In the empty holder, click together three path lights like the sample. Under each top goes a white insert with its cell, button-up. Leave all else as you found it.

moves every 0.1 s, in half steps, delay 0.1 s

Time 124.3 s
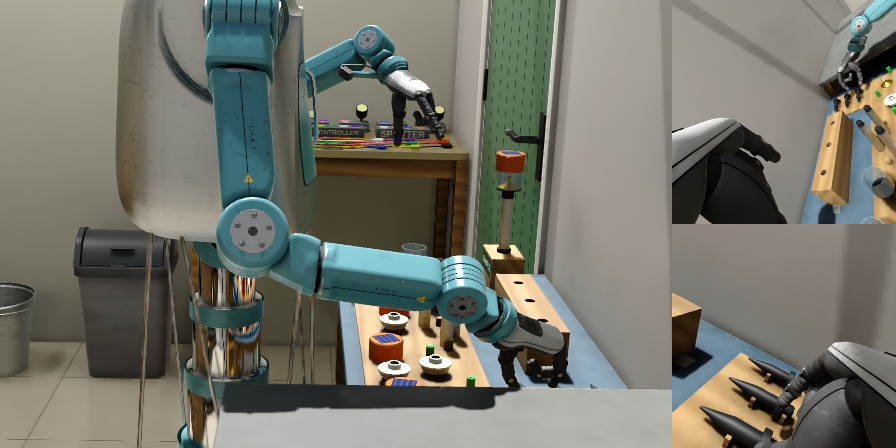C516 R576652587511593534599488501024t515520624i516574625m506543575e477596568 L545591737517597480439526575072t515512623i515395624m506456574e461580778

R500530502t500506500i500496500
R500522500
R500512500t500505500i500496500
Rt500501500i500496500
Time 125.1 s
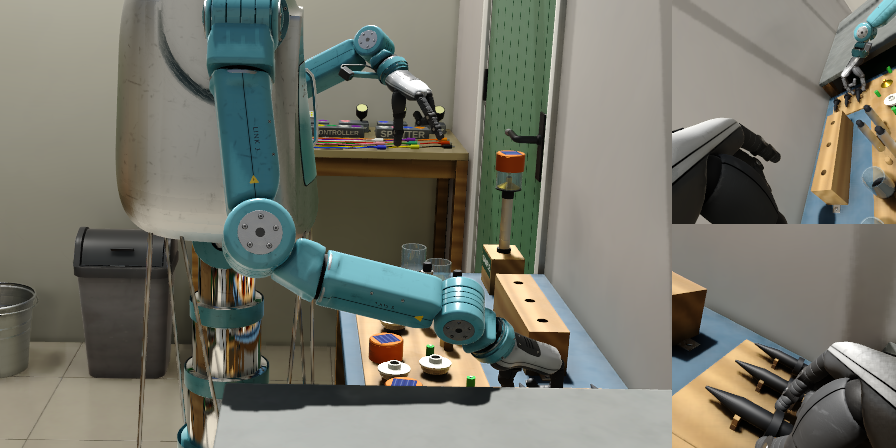C516 R576659587511593534599488502016t515524625i516567625m506543575e479596569 L545591737517597480439526575072t515512623i515395624m506456574e461580778

Ri500496500
Rt500502500i500499500
Rt501506499i501496499m500500499
Rt501510498i501493498m500500497
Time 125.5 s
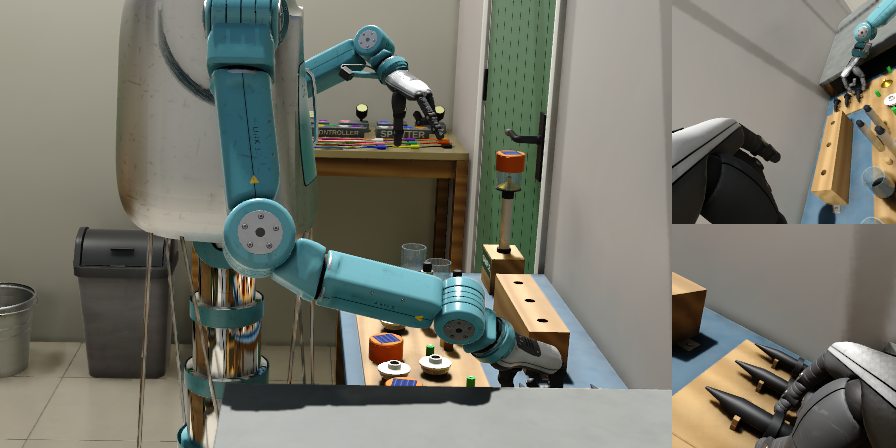C516 R576659587511593534599488502015t515523625i515564625m506543575e479596569 L545591737517597480439526575072t515512623i515395624m506456574e461580778

Rt501511497i502490497
Ri501491497m500500497
Rt500510498i501490497m500500497
Rm500500497
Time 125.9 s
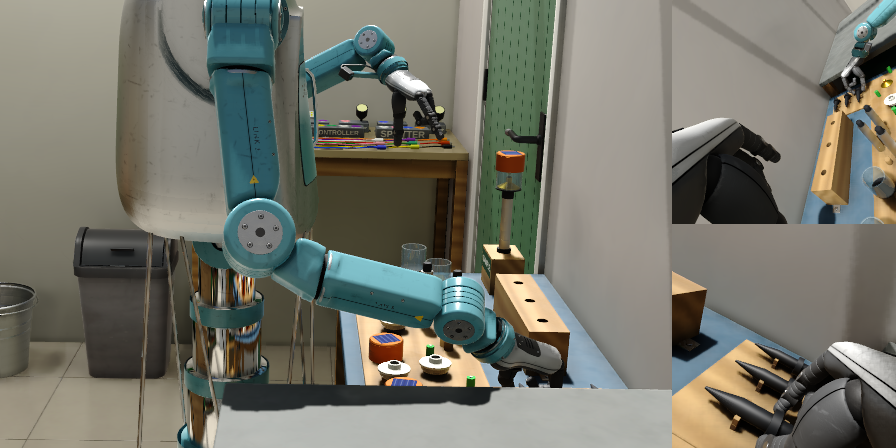C516 R576659587511593534599488502013t515526624i516564625m506544572e479596569 L545591737517597480439526575072t515512623i515395624m506456574e461580778

Rm500500497
Rt501511498m500500497
R500492500
R500476500m500500497
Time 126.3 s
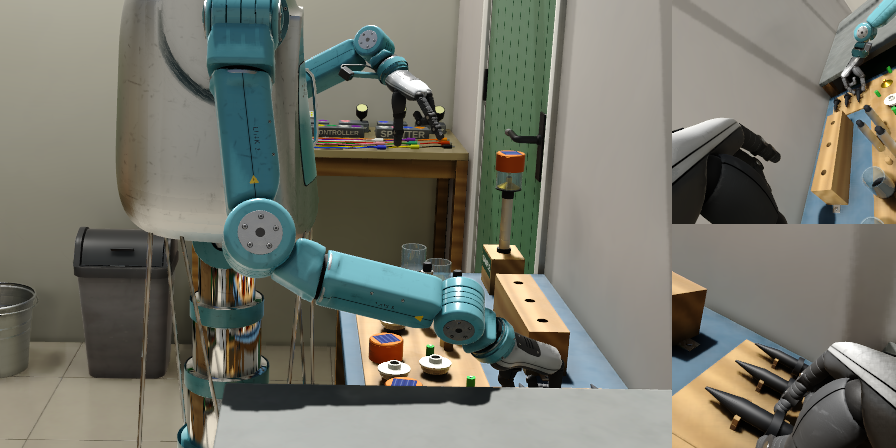C516 R576659587511593534599488502013t515526624i515563625m506544568e479596569 L545591737517597480439526575072t515512623i515395624m506456574e461580778

R502460508496498500500
R506446522490494502500m500500497
R510442540480488502500
R513444556470484502500
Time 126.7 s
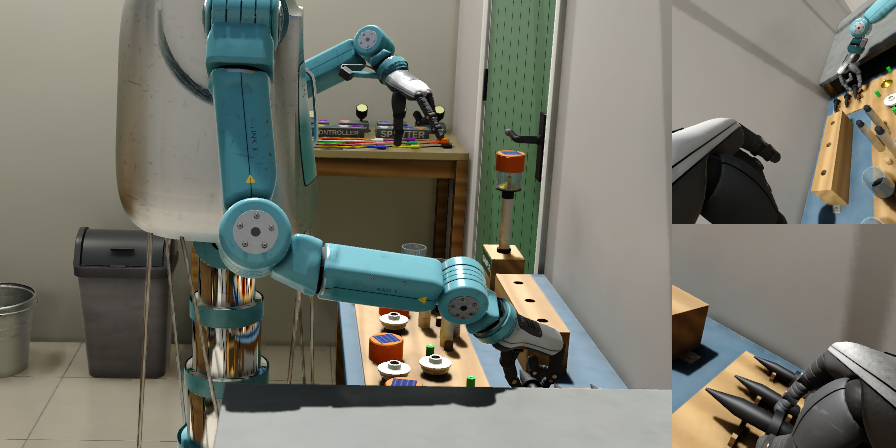C516 R576651589510594531599488504013t515526624i515564625m507544565e477596568 L545591737517597480439526575072t515512623i515395624m506456574e461580778

R517444566466482500500m500501498
R517444568466482500500
R515444568466482498500e540508538
R515446568466482498500e544506541
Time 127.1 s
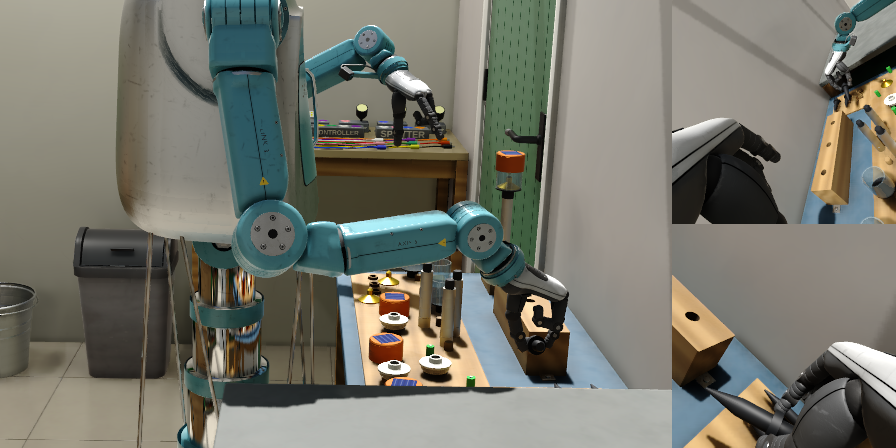C516 R579640601507599509598491519013t515526624i515564625m507545563e483597573 L545591737517597480439526575072t515512623i515395624m506456574e461580778

R519452568466482496500
R525458566466484496500
R535472564466484494500
R545486563466484494500
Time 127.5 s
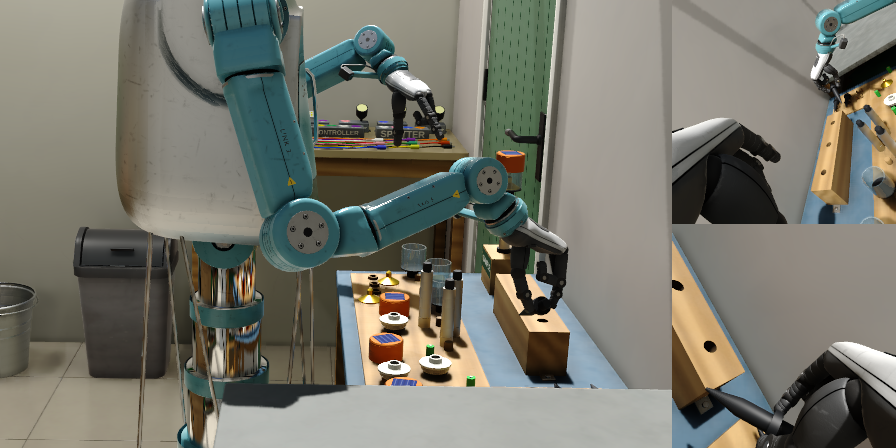C516 R584629615510598485594495533013t515526624i515564625m507545562e493598582 L545591737517597480439526575072t515512623i515395624m506456574e461580778

R549498557468486492500
R547502551472488492500e556480531
R536510536480490494500e544480513
R520518518486492496500e522488506
